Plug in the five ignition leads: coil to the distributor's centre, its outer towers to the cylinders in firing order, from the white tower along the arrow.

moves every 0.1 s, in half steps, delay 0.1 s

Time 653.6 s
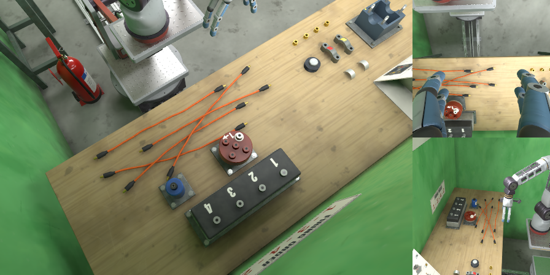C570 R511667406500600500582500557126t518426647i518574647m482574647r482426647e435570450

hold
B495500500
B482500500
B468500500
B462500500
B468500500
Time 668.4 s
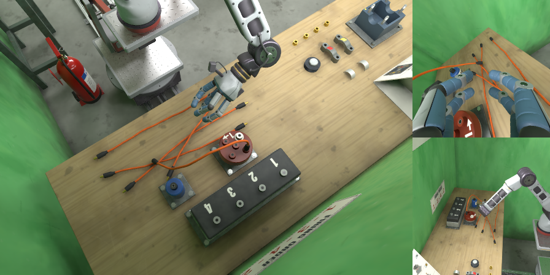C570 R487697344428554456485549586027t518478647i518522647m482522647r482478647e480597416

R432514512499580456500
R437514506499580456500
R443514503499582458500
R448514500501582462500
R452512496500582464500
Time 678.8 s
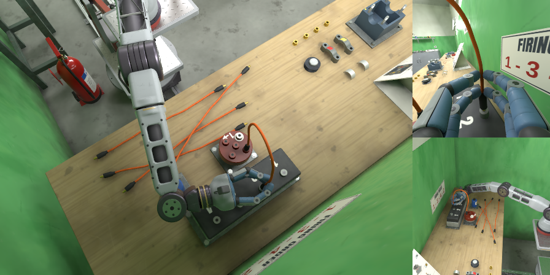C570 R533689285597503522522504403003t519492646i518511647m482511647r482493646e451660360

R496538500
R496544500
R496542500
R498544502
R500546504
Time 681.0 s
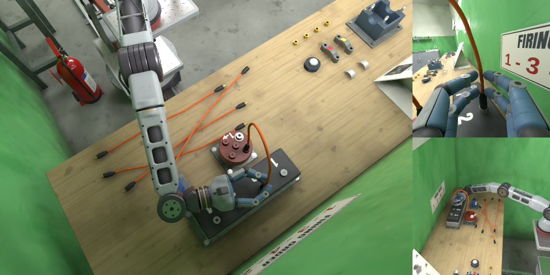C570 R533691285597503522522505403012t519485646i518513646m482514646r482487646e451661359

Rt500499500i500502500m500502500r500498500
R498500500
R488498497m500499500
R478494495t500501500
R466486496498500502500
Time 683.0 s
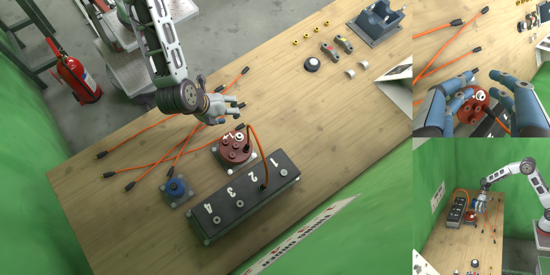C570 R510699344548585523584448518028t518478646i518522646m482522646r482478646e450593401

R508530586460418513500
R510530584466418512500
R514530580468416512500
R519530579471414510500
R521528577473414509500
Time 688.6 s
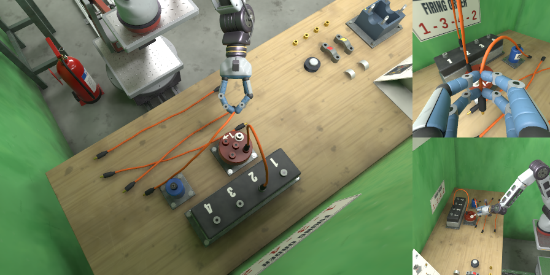C570 R514691340500550413400503502000t519492644i518507643m482508643r482492644e469585429

R487470428474474501500
R493482427480478500500t500537471i500453455m500452455r500548454
R499494425486484500500t500539467i500451449m500450449r500550448
R507508426t500537471i500453455m500453455r500548454
R511512431496498500500t500533477i500457464m500457464r500544463
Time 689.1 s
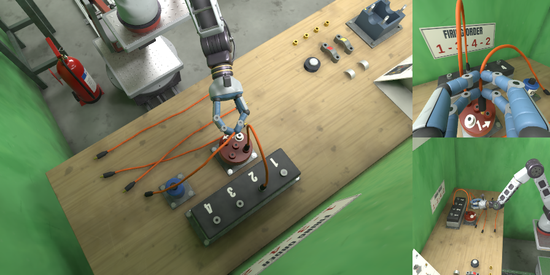C570 R512685320519531407402500480000t519492644i518507643m482507643r482492644e465588419

R511514445t500528482i500462472m500462472r500539471
R506510465t500523487i500468480m500468480r500533479
R502504482t500519490i500474485m500473485r500528484
Ri500473484m500473484
Rt500520489
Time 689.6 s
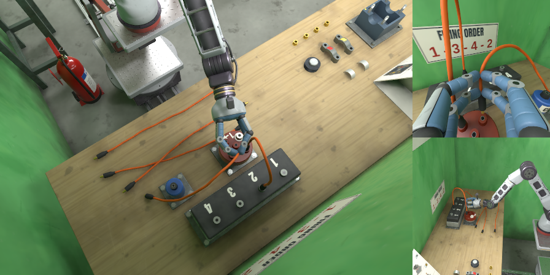C570 R515687307520529406402500480000t519491645i518507644m482508644r482491644e467593410

Rm500472483r500529483
hold
hold
R499506510488500497500
R496514518479500493500
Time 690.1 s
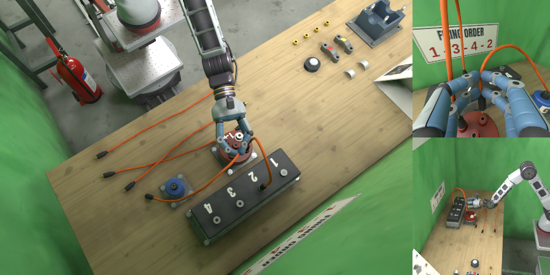C570 R515687307520529406402500479000t519491645i518507644m482508644r482491645e467593410

R495518522475500493500t500523487i500470481m500469480r500532480
R493516521473500491500t500527483i500465474m500464474r500537473
R496518520473500491500t500531479i500460468m500459468r500542467
R496518516475500493500t500535475i500456461m500455461r500546460
R499514510483500494500
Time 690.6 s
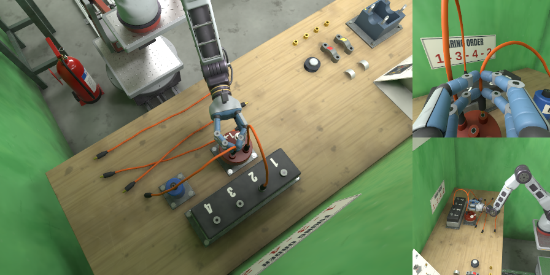C570 R513691313521506402402503479000t519491645i518507644m482507644r482491645e474601404

R500510504490500497500t500530480i500461470m500461470r500541469
R500508498494500499500t500525486i500467478m500467478r500535477
R500512496t500520489i500473484m500472484r500529483
R500512498m500472483
R500514500i500472483
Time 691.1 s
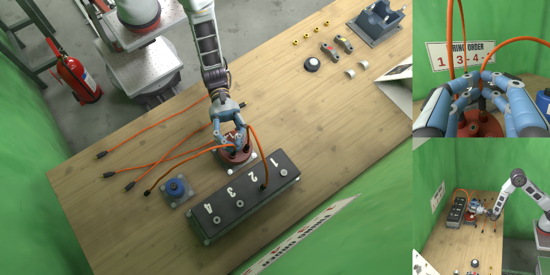C570 R513694313521496402402504479000t519491645i518507644m482508644r482491645e478607400

R500522502
R500530502t500525485i500466477m500466477r500535476
R500532502t500529481i500461471m500461471r500540470
R498536504t500533476i500457464m500457463r500544463
R497540506t500537472i500453457m500453457r500548456
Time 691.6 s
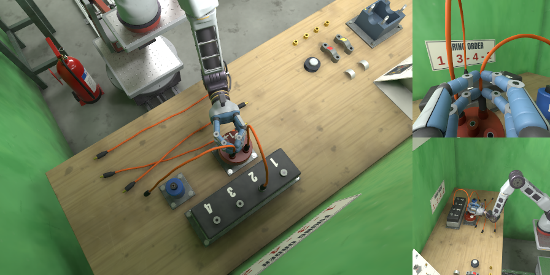C570 R513696313521494402402504479000t519491645i518507644m482508644r482491645e480610398

R499538506t500540467i500451450m500450450r500551449
R502540502t500541465i500450446m500449446r500552445
R504542500
R502542498
R500542496
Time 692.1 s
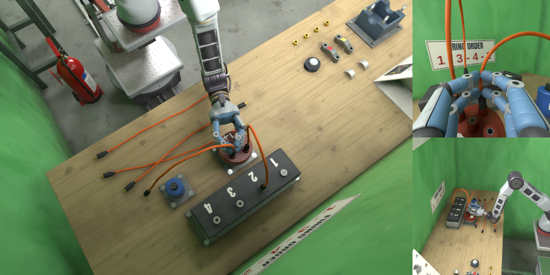C570 R513698314521493402402505479000t519492645i518507644m482508644r482492644e481613397

R499542496
R496538500
R498520500
R500500498
R502498500
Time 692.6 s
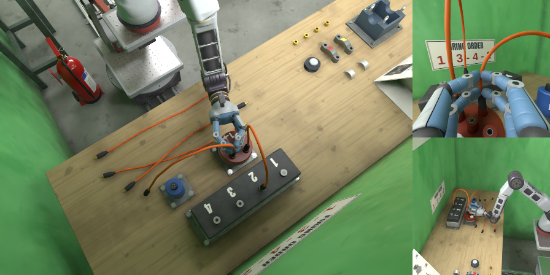C570 R513697314521494402402504478000t519492645i518507644m482507644r482492645e481612397

hold
R500504500
hold
hold
hold
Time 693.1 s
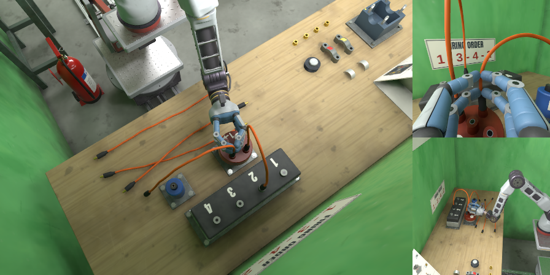C570 R513697314521496402402504479000t519492645i518507644m482507644r482492645e480610398

hold
Rt500536472i500454457m500454457r500547456
Rt500518490i500474484m500474484r500527483
Rt500497500i500502500m500501500r500500499
Rt500492502i500510503m500509503r500492502
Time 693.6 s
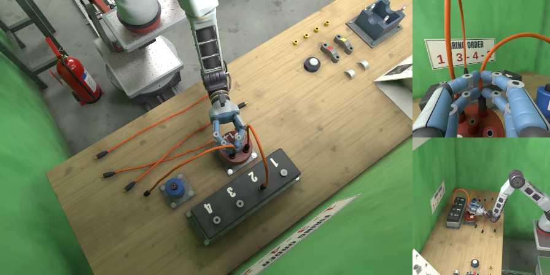C570 R513697314521496402402504479000t519492645i518507644m482508644r482492645e480610398

Rt500491502i500512503m500511502r500491502
Rm500511503r500491503
Rt500498500i500503501m500505501r500496501
Rt500501500m500500501r500499500
R499498506506500501500i500499500m500498500r500501500
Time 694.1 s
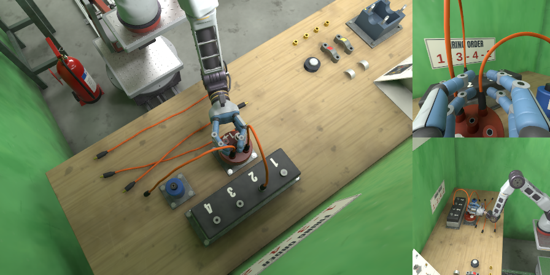C570 R513697314521496402402504479019t519482647i518518647m482518647r482482647e480610398

R498494514512500501500r500501500
R491482527522502503500m500499499
R481474536530508502500
R463470542531520492500t500496500i500503500m500504500r500497500
R443476541528534481500t500494500i500505500m500506500r500495500
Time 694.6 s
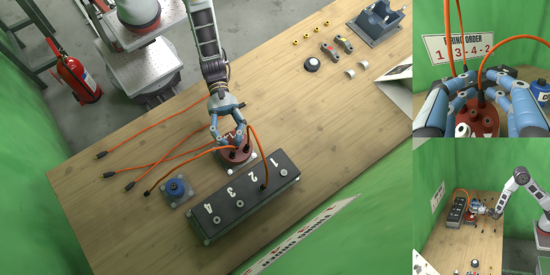C570 R511694319519511402402506482017t519484647i518517647m482516647r482483647e475600407

R423488539524552471500m500505500
R407504535517570460500
R404518530510580455500
R408518525506582454500
R417518520502582454500
